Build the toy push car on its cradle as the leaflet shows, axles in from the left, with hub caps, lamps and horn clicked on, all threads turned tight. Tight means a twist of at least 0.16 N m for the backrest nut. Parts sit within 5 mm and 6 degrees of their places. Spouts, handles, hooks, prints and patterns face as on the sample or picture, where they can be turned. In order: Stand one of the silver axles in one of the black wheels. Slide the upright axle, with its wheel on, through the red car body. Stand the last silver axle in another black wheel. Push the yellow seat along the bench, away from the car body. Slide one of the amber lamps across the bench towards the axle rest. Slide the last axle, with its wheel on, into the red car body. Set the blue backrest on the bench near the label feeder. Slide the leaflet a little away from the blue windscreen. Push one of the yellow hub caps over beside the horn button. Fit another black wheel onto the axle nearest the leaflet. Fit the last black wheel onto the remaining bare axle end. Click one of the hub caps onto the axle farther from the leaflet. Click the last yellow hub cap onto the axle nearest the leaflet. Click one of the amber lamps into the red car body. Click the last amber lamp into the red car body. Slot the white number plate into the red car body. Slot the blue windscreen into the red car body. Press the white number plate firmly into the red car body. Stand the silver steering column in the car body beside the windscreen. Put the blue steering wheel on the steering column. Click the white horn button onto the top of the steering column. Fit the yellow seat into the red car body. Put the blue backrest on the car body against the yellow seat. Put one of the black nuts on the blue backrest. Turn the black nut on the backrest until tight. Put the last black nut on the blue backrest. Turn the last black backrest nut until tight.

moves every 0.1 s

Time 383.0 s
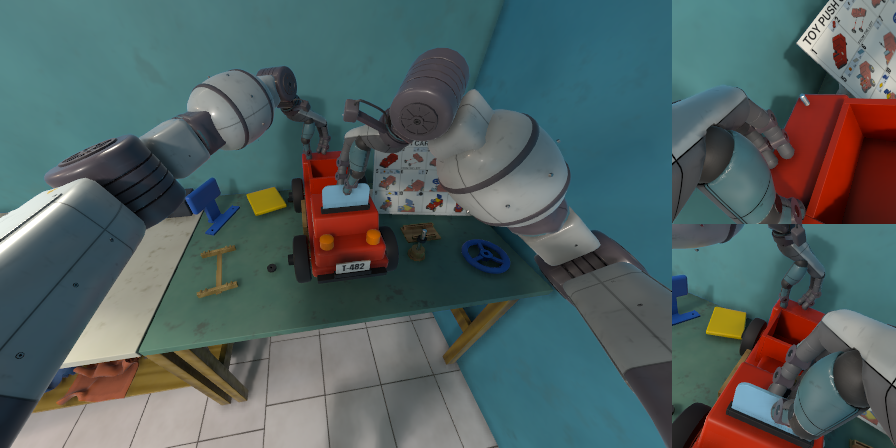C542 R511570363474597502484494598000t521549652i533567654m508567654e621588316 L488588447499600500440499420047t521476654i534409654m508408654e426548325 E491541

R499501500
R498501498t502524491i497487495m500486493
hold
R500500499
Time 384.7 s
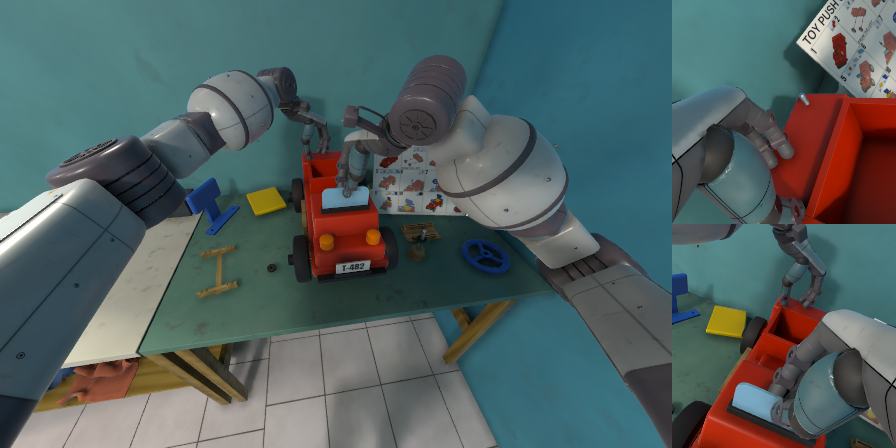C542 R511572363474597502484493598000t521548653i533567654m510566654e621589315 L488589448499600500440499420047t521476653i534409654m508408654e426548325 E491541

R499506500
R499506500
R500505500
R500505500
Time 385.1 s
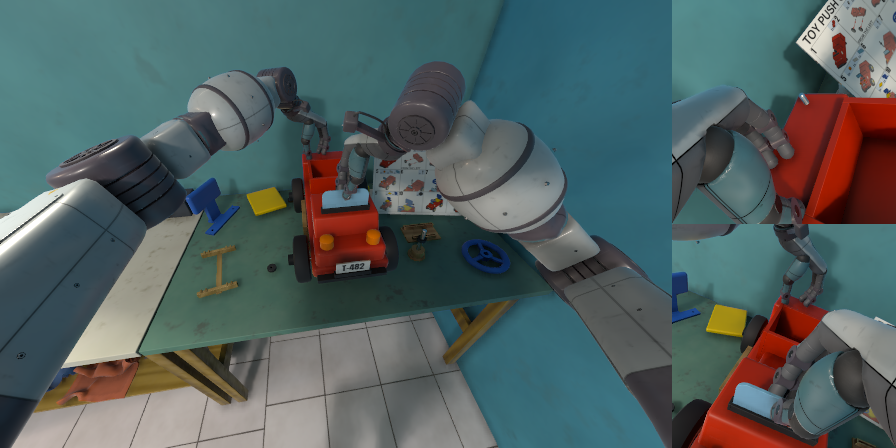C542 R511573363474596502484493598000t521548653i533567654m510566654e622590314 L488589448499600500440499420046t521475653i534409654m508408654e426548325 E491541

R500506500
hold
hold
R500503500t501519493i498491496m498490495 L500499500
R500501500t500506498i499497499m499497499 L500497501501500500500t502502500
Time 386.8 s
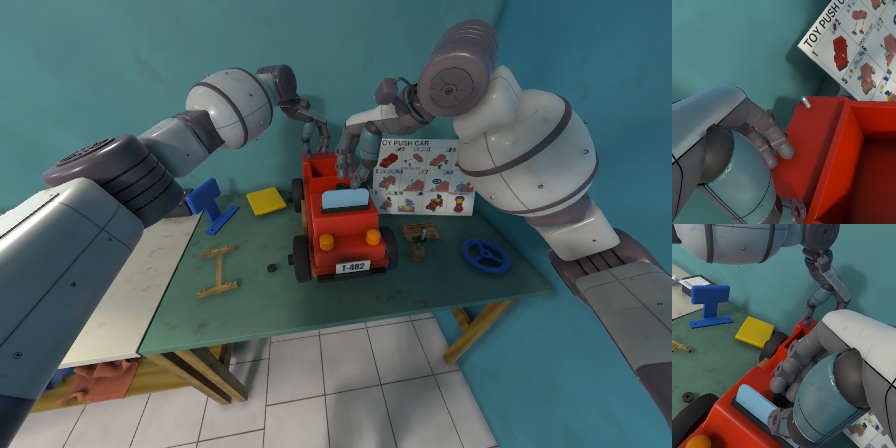C542 R513563360476597499459491591018t521539653i534576654m510577654e625585314 L488587447499600501440500420047t522476653i534409654m508408654e426547325 E491541

R505499491503482498500
R504500491503482498500
R503503490503482498500
R503505489503482498500
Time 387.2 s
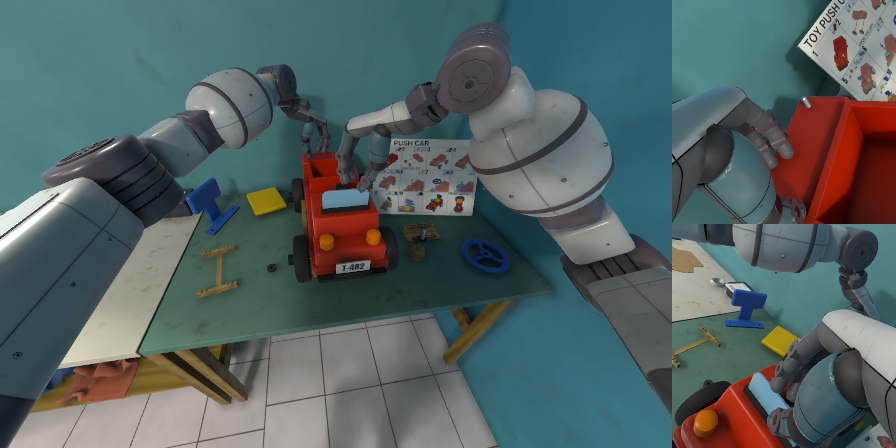C542 R515563356480598498434488574018t521539653i534576654m510577654e629586311 L488587448499600501440500420047t522476653i534409654m508408654e426547325 E491541

R504507489503482498500
R504508489502482498500
R503510488502482497500
R501511488502482497500
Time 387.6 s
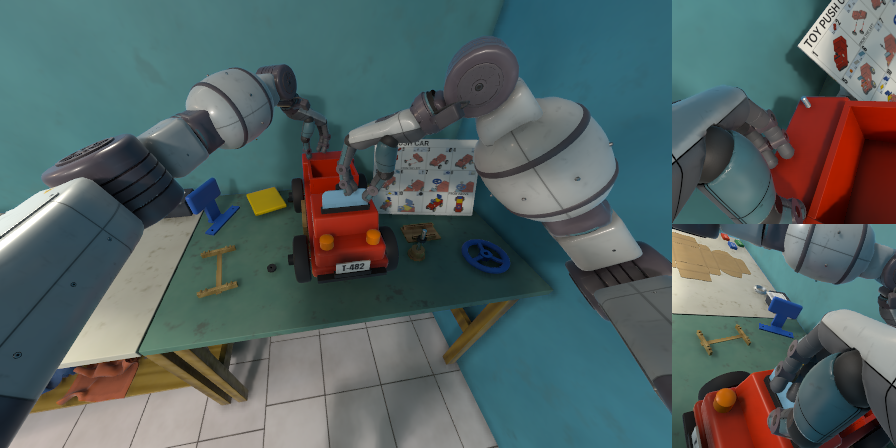C542 R517566351484599497416488553018t521539653i534576654m510577654e631588308 L488587448499600501440500420047t522476653i534409654m508408654e426547325 E491541

R501513488502482497500
R501515487501482497500
R502517486501482496500
R502520485502482496500
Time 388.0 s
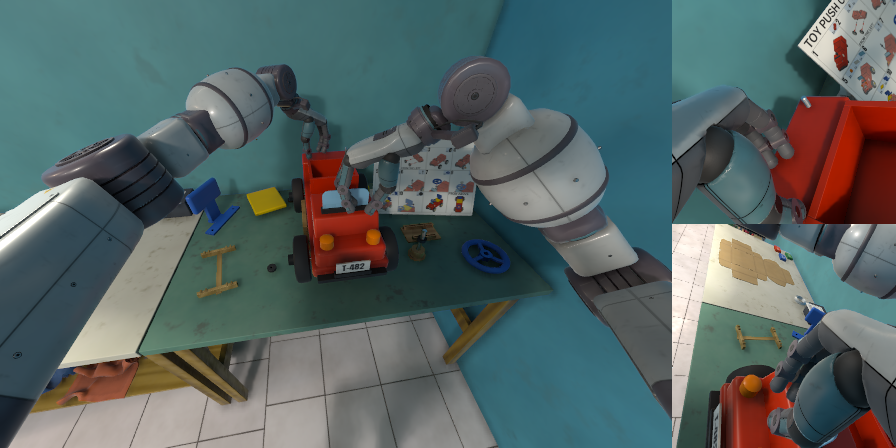C542 R517571346489599497406491532018t521539653i534576654m510577654e631590307 L488587447499600501440500420047t522476653i534409654m508408654e426547325 E491541

R502522484502482496500
R502525483501482497500
R502526483501482497500
R502528483502483497500
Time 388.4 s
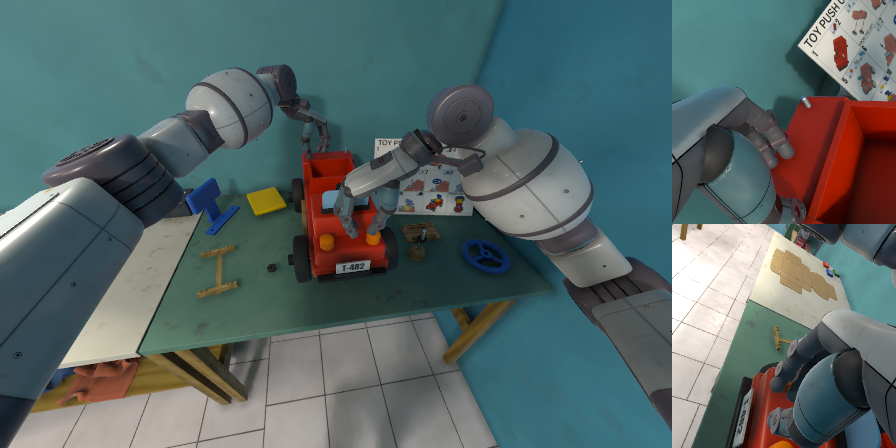C542 R519583338496600498400496503018t521539653i534576654m510577654e631594304 L488587448499600501440500420047t522476653i534409654m508408654e426547325 E491541

R502530484502485497500
R502531487501488497500
R502526492500493498500
R501520497
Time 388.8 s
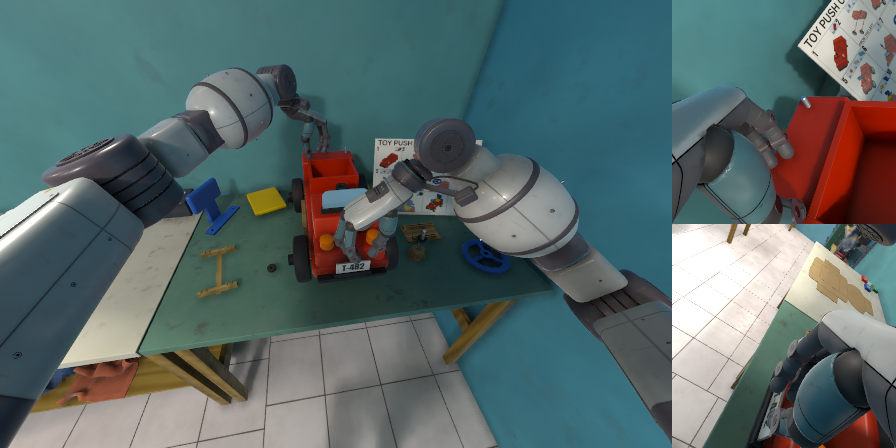C542 R520595333500600500401500485018t521539653i534576654m510577654e632599300 L488587448499600501440500420047t522476653i534409654m508408654e426547325 E491541

R500511500500500500500
hold
hold
hold
R500501500 L500501500
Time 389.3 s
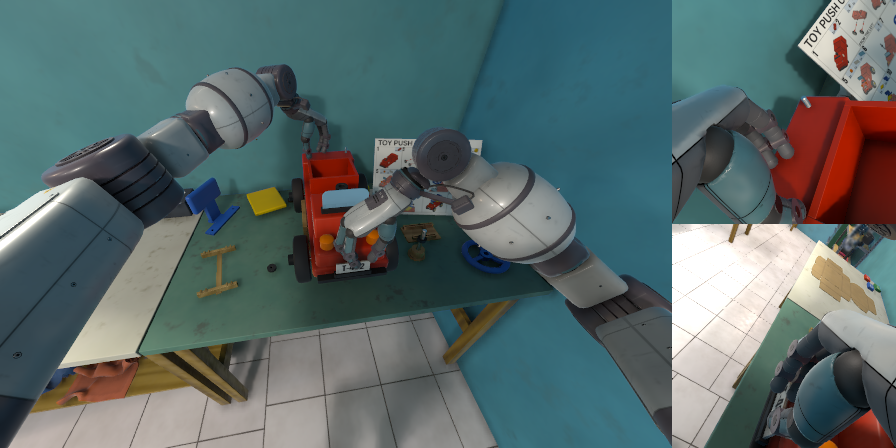C542 R520597333500600500401500485018t521539653i534576654m510577654e633600299 L488587448499600501440500420047t522476653i534409654m508408654e426547325 E491541

R500503500 L500503500
R500505500 L500504500
R499505501500500499500 L500504499499500500500
R499505501 L500503499
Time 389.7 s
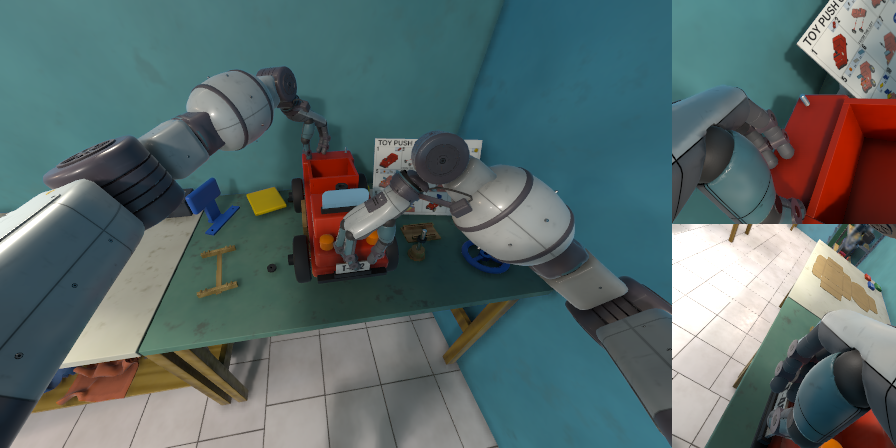C542 R520599333500600500401500485018t521539653i534576654m510577654e633600299 L488588447499600500440500420046t521476653i534409654m508408654e426548325 E491541

R500505500
R500505500
R500505500
R500505500
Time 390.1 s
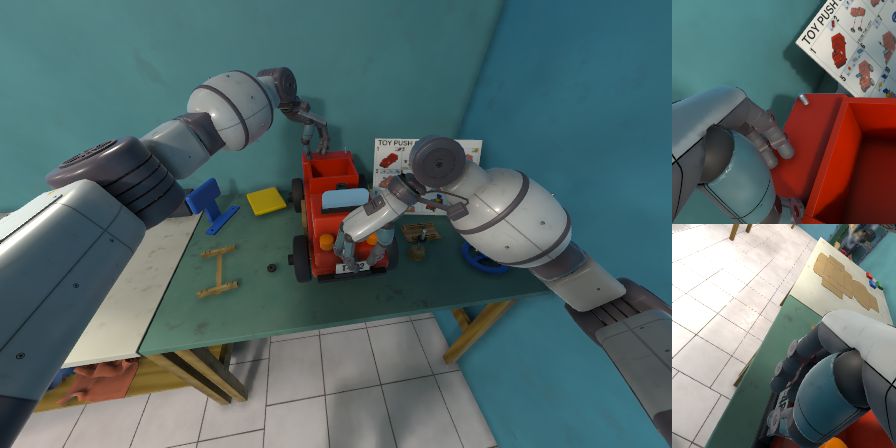C542 R519601333500600500401500485017t521539653i534576654m509577654e633601298 L488589447499600500440499420046t521475653i534409654m508408654e426548325 E491541

R501506500
R501507500m499501501 Lt501502500
R501508500
R501509501m499502502 Lm501500500
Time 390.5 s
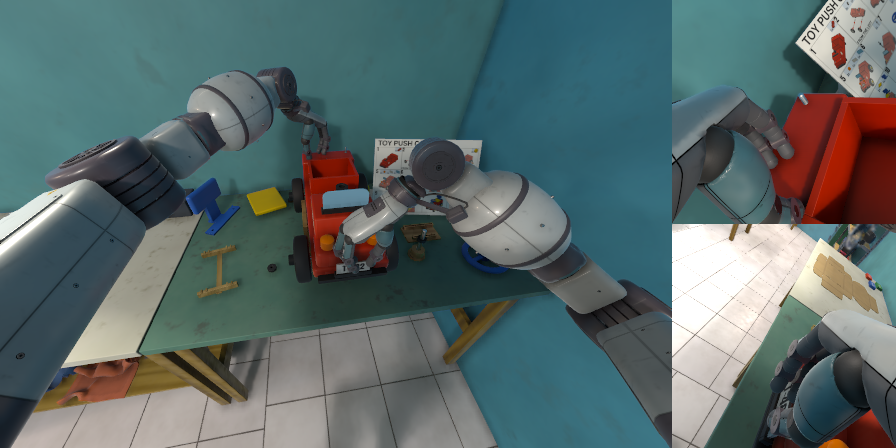C542 R519602333500600501401500485017t521539653i534576654m509575653e633602298 L488588447499600500440500420046t521475653i534409654m508409654e426548325 E491541

R502509501m500503503 Lt502502500i500499500m501499500
R502509501500500499500
Rm501504504
R502508502 L501504502m500498501
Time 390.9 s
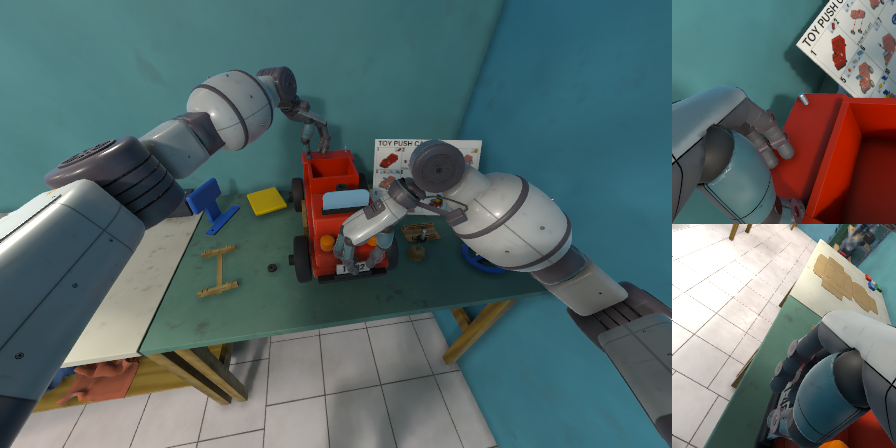C541 R519603333499600501401499485016t521539653i534576654m509574652e634602297 L488588448500600500440500420046t521476653i534409654m509409654e426548326 E491541

Rm501505505 Li499498501
R501501502499500500500m501506505 L500502502500500500500
R501501502499500499500
Rm500507504 Lm500498501
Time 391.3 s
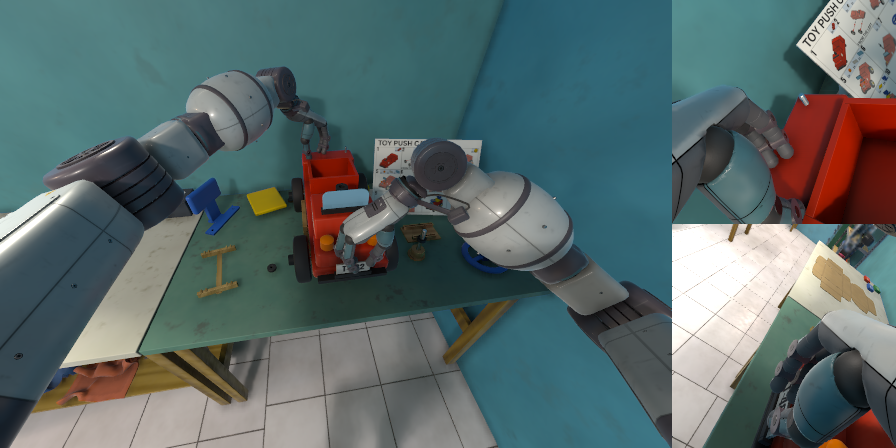C542 R519601333499600502401499485017t521539653i534576654m509575654e633602297 L488588447500600501440500420048t521476653i533408655m509408655e425548325 E491541

Lm500499500
Rm500507504 Lt501501501i501499500
hold
R501502501t500498500i500502500m500510503
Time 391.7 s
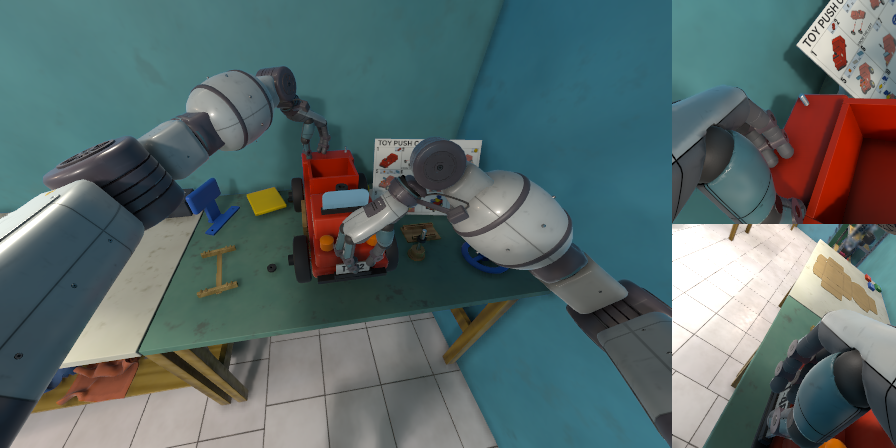C542 R519601333499600501401499485017t521539653i534576654m509575655e633602298 L488588447500600501440500420048t522476653i534407655m509407655e425548325 E491541

R501491501499500499500t500495500i500506500m500514502 L500499501
R502478503499501499500t500492500i500509500m500519502 L500496500499499500500i500501500m500501500
R507464507499503502500t500490500i500511500m500516499 Lt501502500
R515456513499505504500t500491500i500509500m500505498 Lt499500500
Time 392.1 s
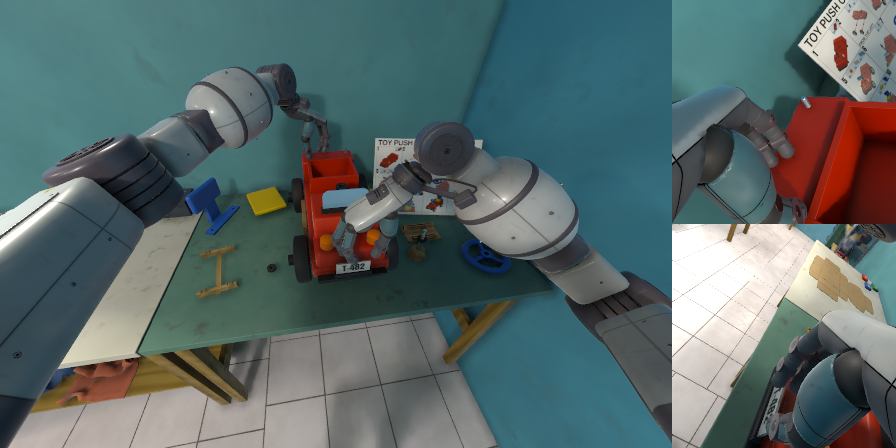C542 R521593334499600500401499487037t521532653i534585654m509593657e633598300 L488587447500600500441500420049t522477654i534408655m509408655e426547325 E491541

R525457521498507505500m500498498
R532464528497509505500
R536475534498509505500m500497499
R538487538498508503500t500499500
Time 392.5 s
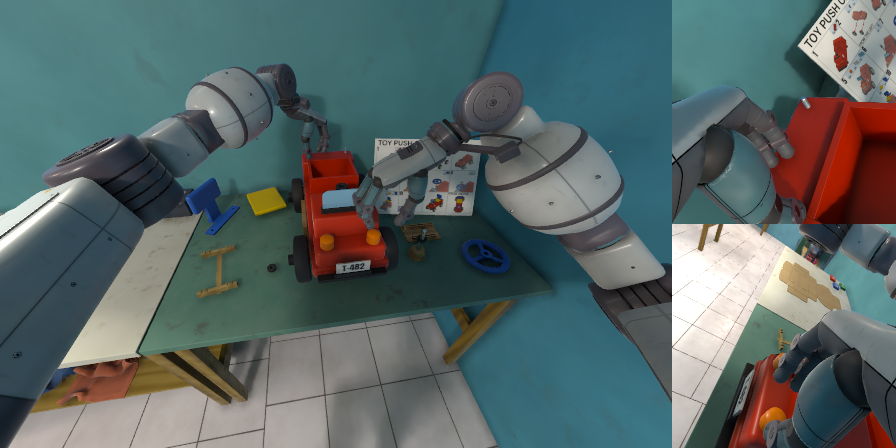C542 R531578343492600498400492497045t521526653i534590654m509592655e639591299 L488587447500600500441500420048t521476654i534408655m509408655e426547325 E491541

R538501540498507501500
R537511541498507499500
R535520540498507498500
R533525539499507497500
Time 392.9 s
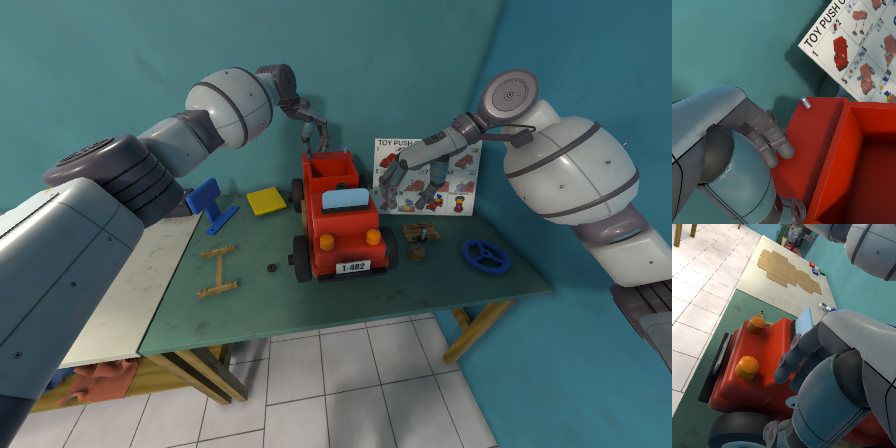C542 R548580362490599495401490508045t521526653i534590654m509591654e643589296 L488587447500600500441500420048t521476654i534408655m509408655e426547325 E491541

R532531535500506497500
R532536531500506496500
R531540527501506496500
R530542523501506496500
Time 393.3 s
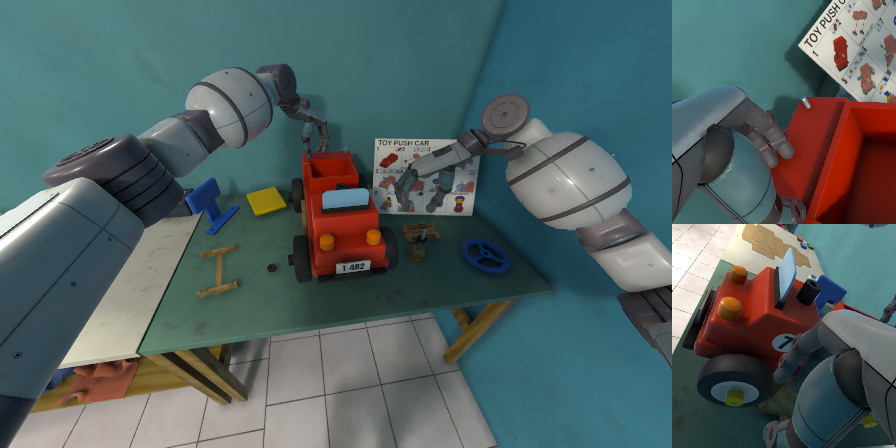C542 R562594375493600495402494517045t521525653i534591654m509591654e645591292 L488587447500600500441500420048t521476654i534408655m509408655e426547325 E491541

R529544520502506495500
R529544518503506495500
R527542516503505496500
R523538513502505496500
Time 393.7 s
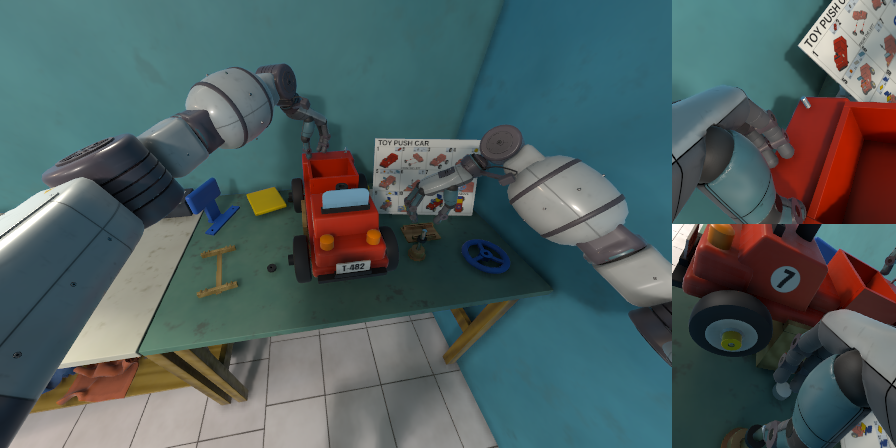C542 R574612383498600498403499525045t521525653i534591654m509591654e647594287 L488587447500600500441500420048t521476654i534408655m509408655e426547325 E491541

R517529509502504497500
R511519505502503498500
R505509502
R501503501
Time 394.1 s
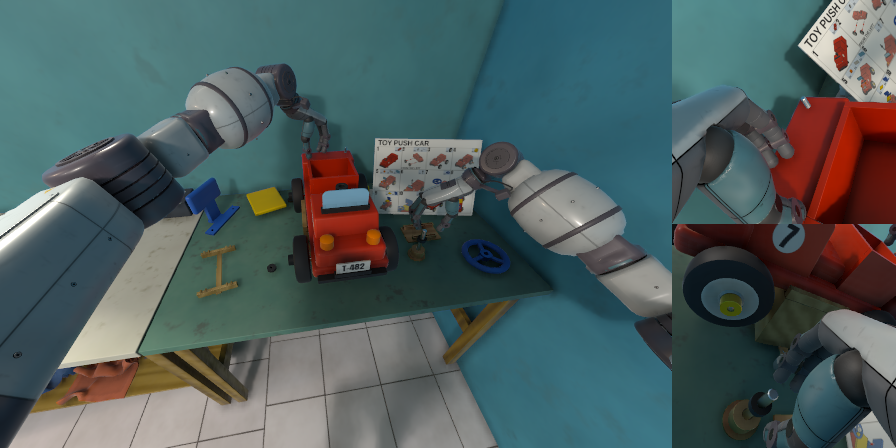C542 R579621386501600499405501530045t521525653i534591654m509591654e648595284 L488587447500600500441500420048t521476654i534408655m509408655e426547325 E491541

hold
R500500500500500499500
hold
R499501499
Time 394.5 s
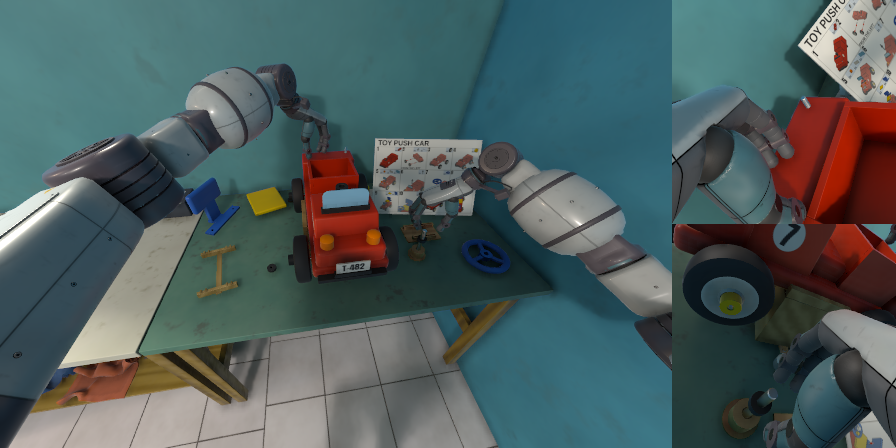C542 R579621386502600499405502530045t521525653i534591654m509591654e648595284 L488587447500600500441500420048t521476654i534408655m509408655e426547325 E491541

R496508497501499501500
R493515495
R494521494
R496523495500500501500e502505492
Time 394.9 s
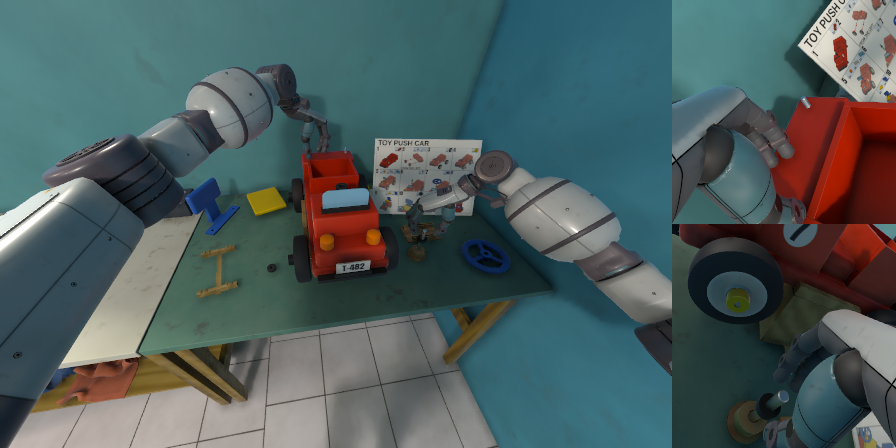C542 R577626385501600500404501529045t521525653i534591654m509591654e648597282 L488587447500600500441500420048t521476654i534408655m509408655e426547325 E491541

R498521498
R500516499
R500508500
hold
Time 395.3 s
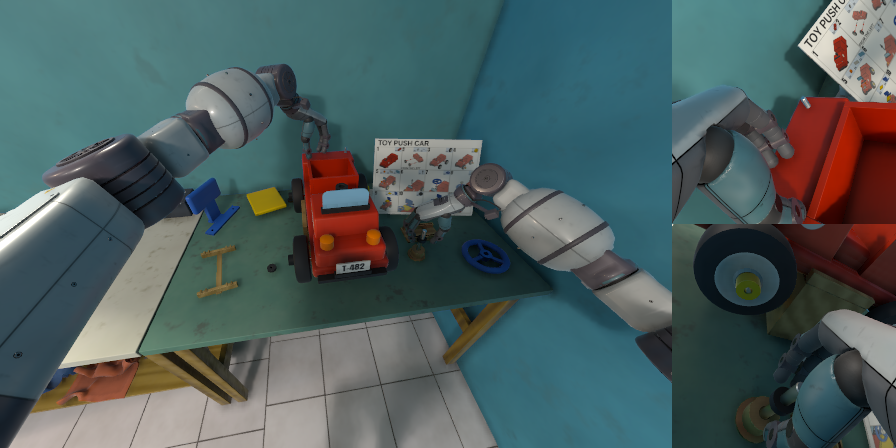C542 R577633384500600500404500529045t521525653i534591654m509591654e649599280 L488587447500600500441500420048t521476654i534408655m509408655e426547325 E491541

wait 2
Rt500502500i500498500m500498500
Rt500505500i500496500m500495500
Ri500496500
Rt500504500i500496500m500495500
